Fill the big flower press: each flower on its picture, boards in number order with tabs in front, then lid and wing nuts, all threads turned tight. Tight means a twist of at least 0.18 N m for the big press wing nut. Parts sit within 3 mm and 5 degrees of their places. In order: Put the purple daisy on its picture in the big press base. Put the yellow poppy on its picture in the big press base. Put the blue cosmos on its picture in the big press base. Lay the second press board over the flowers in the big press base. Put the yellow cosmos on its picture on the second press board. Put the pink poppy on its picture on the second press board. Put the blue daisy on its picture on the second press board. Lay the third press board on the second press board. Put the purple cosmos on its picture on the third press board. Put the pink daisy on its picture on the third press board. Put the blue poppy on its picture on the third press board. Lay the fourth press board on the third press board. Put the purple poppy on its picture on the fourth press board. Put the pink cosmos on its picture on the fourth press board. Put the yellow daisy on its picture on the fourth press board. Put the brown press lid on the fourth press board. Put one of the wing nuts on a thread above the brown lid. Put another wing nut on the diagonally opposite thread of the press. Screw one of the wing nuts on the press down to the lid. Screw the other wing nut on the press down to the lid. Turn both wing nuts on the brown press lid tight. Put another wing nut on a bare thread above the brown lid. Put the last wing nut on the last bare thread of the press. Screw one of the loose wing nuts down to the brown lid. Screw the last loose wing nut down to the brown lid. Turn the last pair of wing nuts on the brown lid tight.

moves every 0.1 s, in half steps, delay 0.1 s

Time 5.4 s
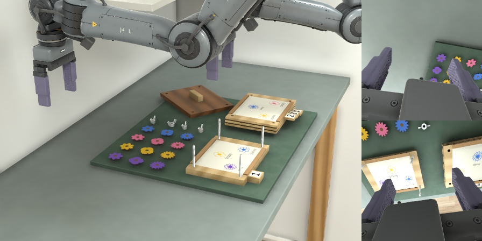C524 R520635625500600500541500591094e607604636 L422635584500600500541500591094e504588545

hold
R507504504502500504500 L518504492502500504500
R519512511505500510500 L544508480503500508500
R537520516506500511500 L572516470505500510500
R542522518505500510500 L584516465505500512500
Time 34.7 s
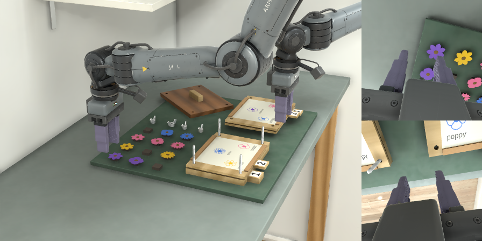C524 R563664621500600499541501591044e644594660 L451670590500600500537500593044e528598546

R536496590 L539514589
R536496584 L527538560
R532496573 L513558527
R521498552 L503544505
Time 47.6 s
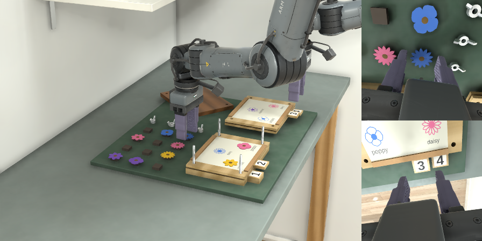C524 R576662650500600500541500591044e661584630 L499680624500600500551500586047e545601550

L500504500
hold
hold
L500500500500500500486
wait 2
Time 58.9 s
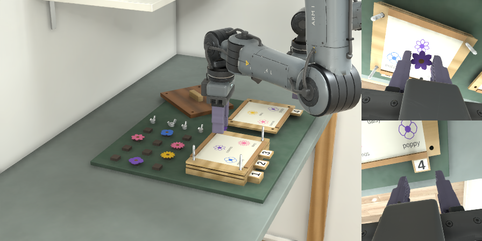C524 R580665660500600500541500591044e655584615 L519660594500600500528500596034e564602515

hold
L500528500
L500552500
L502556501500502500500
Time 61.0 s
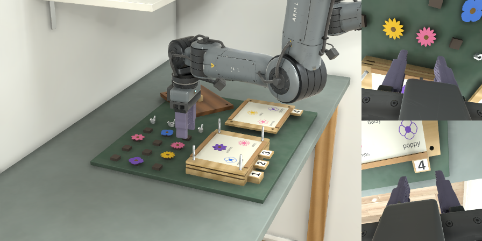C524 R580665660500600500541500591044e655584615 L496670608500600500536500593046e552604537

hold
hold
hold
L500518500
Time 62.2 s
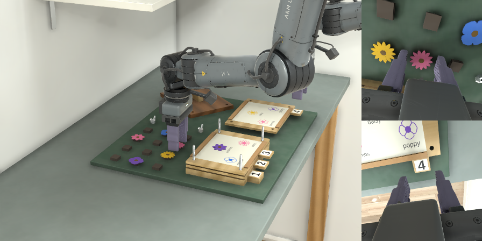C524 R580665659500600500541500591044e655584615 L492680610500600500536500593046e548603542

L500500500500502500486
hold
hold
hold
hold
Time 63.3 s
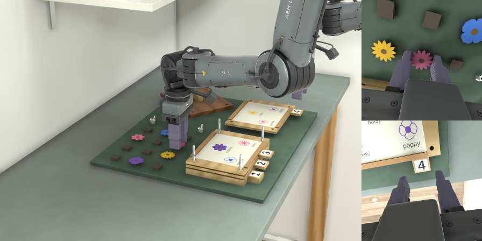C524 R580665660500600500541500591044e655584615 L495676610500600500537500593034e551604539

L571452482500504500500
L582456481498506499500
L584460483498506499500
L585466481500506500500
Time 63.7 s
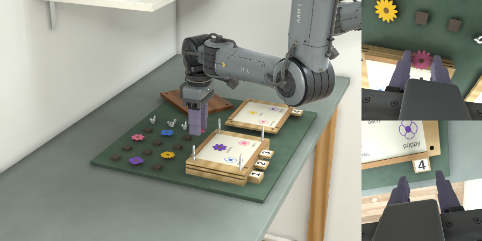C524 R580665659500600500541500591044e655584615 L511666606500600500541500591034e558604527

L586474480500506500500
L579484481
L568492485500504497500
L549498489
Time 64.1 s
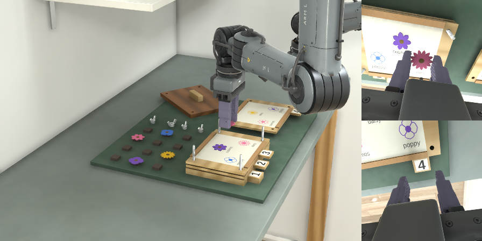C524 R580665659500600500541500591044e655584615 L527661602499600500543500590034e560603518

L532500493
L517500496500500500500
L508500499
hold
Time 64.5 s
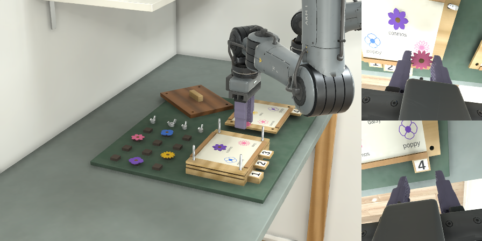C524 R580665659500600500541500591044e655584615 L535660600500600500545500589034e561602514

L500500500
hold
hold
L500526500500502500500
L500552500
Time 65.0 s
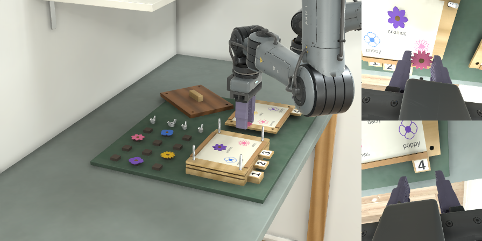C524 R580665659500600500541500591044e655584615 L535661600500600500545500589034e561602514

L501556498500502500500
L500546500
L500528500
L500512500500500500510
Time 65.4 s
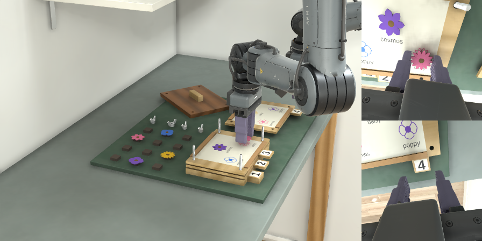C524 R580665659500600500541500591044e655584615 L535672600500600500546500589034e562603515

hold
hold
L500500500
hold
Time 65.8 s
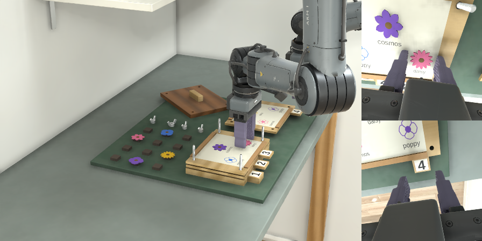C524 R580665659500600500541500591044e655584615 L535673600500600500546500589044e562603515

hold
hold
L484472510500502500500
L463446521500504500500
R499500502 L439444537502506501500
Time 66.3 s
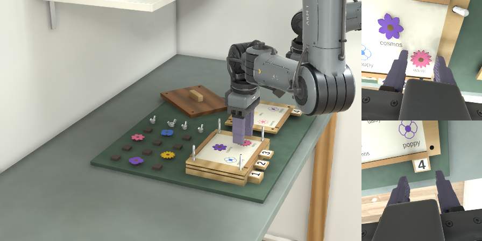C524 R580665659500600500541500591044e655584615 L531667602500600500547500588044e561603517

L424458545500508500500
L413476552500510500500
L408494555500510500500
L409512553500508500500
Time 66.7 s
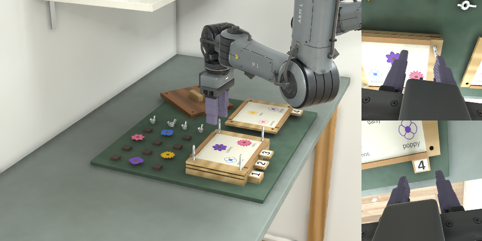C524 R580665660500600500541500591044e655584615 L513662613500600500553500585044e556604533

L412522553500508500500
L413530552499510502500
L413532552500510503500
L422528544502506501500
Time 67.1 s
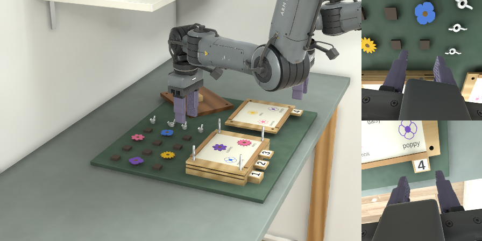C524 R580665660500600500541500591044e655584615 L496667624500600499559500581044e546602546

L439522534502504501500
L466512518
L489504506
L500502500500500500500
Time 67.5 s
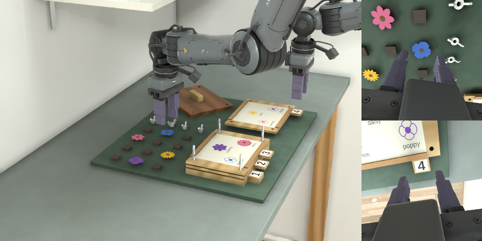C524 R580665660500600500541500591044e655584615 L485671630500600500561500579044e536597558

hold
L500502500
L501518498
L501534498
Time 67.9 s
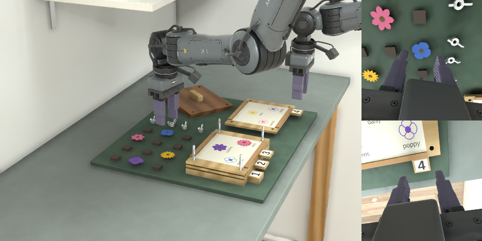C524 R580665659500600500541500591044e655584615 L485673630500600500561500579044e536597558

L501538498
L502532501
L502520501
L499510502
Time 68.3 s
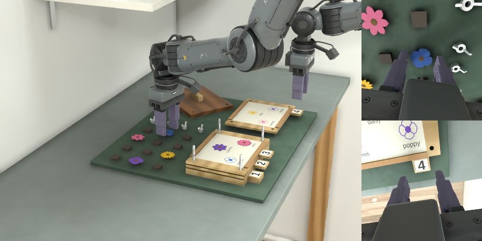C524 R580665659500600500541500591044e655584615 L485679630500600500561500579044e535596559

hold
hold
L500500500500500500489
hold
hold
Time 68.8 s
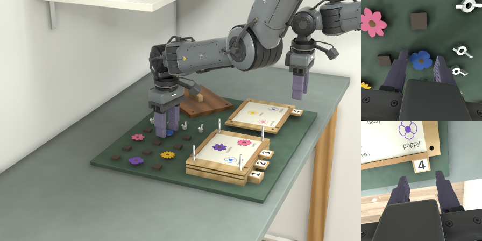C524 R580665660500600500541500591044e655584615 L485680630500600500561500579044e534596560

hold
hold
hold
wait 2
L513476482500496500500
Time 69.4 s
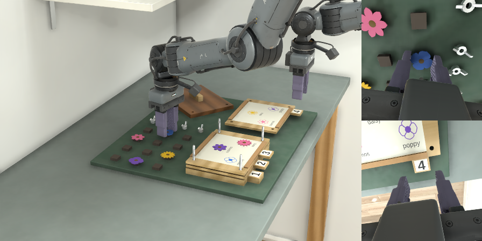C524 R580665660500600500541500591044e655584615 L485680630500600500561500579034e534596560

L530454462500490500500
L547460440500484500500
L557472425500480500500
L564476417500480500500
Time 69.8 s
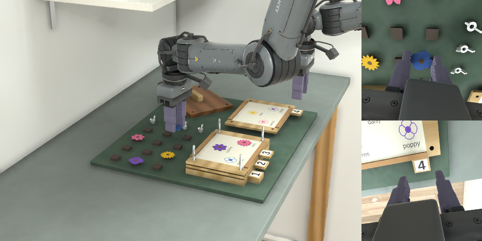C524 R580665660500600500541500591044e655584615 L492672620500600500553500584034e542601550

L564478417498478499500
L564478417498476499500
L564478417500478500500
L564478417500478500500
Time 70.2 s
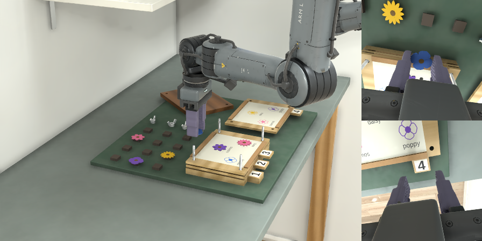C524 R580665660500600500541500591044e655584615 L506667602500600500538500592034e557604531

L561478418500478500500
L558480421498480499500
L553482430498482499500
L540486450500488500500
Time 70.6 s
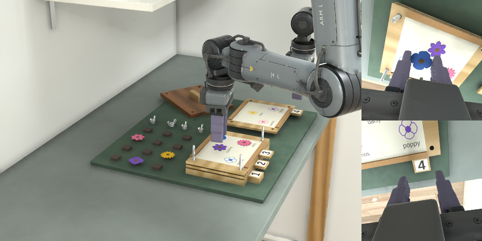C524 R580665659500600500541500591044e655584615 L520662584500600500523500597034e569601511

L525492468500494500500
L513496482
L506498490
hold
